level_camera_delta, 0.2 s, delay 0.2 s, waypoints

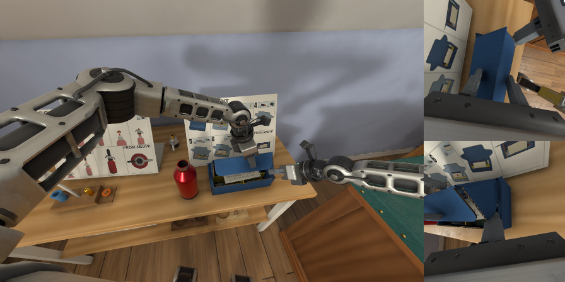R 237 480 300, -50 75 44, 86 37 34, 0. L 142 423 320, 35 94 -2, 14 -7 -99, 49. Base. Camera 567, 0 72 70, 100 0 0

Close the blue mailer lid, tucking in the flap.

R530480490499500500500 L499505502498499501499 B500500500
